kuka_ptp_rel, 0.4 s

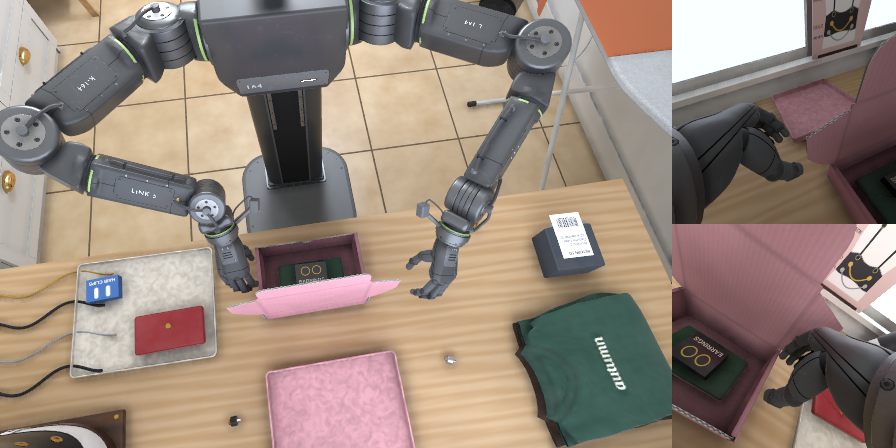R joints 100 49 -122 125 38 -54 102, 481 -127 139, 0 20 -98, 100 0 0, 45, tips 13 10 105, 18 68 105, 3 68 105, -11 67 102, -23 71 92. L joints 106 60 -123 105 77 -24 64, 566 205 195, 1 -50 -87, -100 0 -1, 40, tips 13 -13 105, 17 -65 106, 3 -65 105, -11 -66 102, -23 -68 92. Torso joints 729. Base. Camera 745 -7 1035, -36 8 -93, 16 99 2

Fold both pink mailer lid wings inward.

R: PTP_REL {A1 6.09, A2 9.08, A3 -1.99, A4 -11.48, A5 24.19, A6 20.61, A7 -22.95}
R: GRIP(38.7)
R: SET_thumb({thumb_x 0.0, thumb_y 3.5, thumb_z 0.0})
R: SET_index({index_x 0.0, index_y -0.9, index_z 0.0})
R: SET_middle({middle_x 0.0, middle_y 0.5, middle_z 0.1})
R: SET_little({little_x 0.4, little_y -3.0, little_z 0.6})
L: PTP_REL {A1 0.32, A2 -0.05, A3 0.02, A4 -0.14, A5 0.86, A6 -0.23, A7 -0.64}
L: GRIP(39.3)
SET_torso({t1 -3.0})
